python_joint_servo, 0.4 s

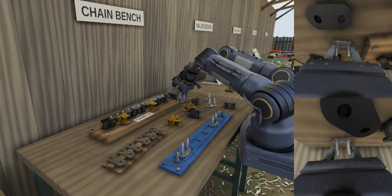R joints 13 66 -11 41 23 32 132, 789 -359 28, 66 13 -74, -19 98 0, 48. L joints -32 82 23 41 -57 60 -133, 606 -215 27, 36 -8 -93, 24 97 0, 48. Torso joints 507. Base. Camera 33 902 397, 59 -76 -28, -79 -61 -2
right.servo_j([0.232, 1.143, -0.195, 0.724, 0.402, 0.564, 2.309])
right.gripper.move(0.048)
left.servo_j([-0.555, 1.436, 0.408, 0.714, -0.987, 1.052, -2.328])
left.gripper.move(0.048)
torso.move(0.507)
base.move(0.000, 0.000, 0.000)

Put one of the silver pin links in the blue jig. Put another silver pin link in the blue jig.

right.servo_j([0.228, 1.138, -0.200, 0.729, 0.400, 0.566, 2.313])
right.gripper.move(0.038)
left.servo_j([-0.552, 1.427, 0.408, 0.726, -0.986, 1.045, -2.314])
left.gripper.move(0.038)
